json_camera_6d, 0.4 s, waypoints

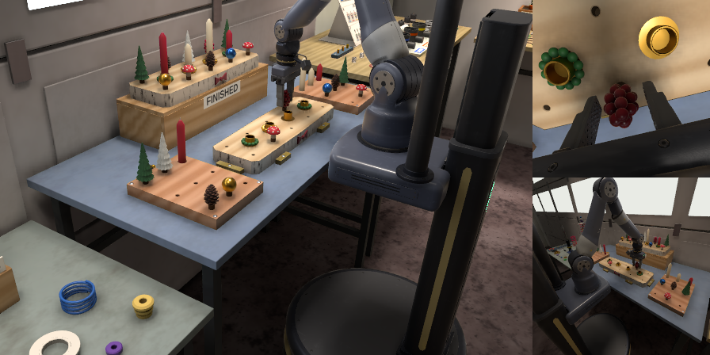R 60 -249 1669, -3 87 49, -52 41 -75, 50. Base. Camera 680, 4 -87 -49
{"arm": {"position": [0.060, -0.249, 1.669], "rotation": [0.854, 0.280, -0.439, -0.519, 0.406, -0.752], "gripper": 0.050}, "base": [0.000, 0.000, 0.000]}

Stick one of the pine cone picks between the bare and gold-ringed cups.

{"arm": {"position": [0.060, -0.255, 1.665], "rotation": [0.854, 0.281, -0.438, -0.519, 0.406, -0.752], "gripper": 0.050}, "base": [0.000, 0.000, 0.000]}
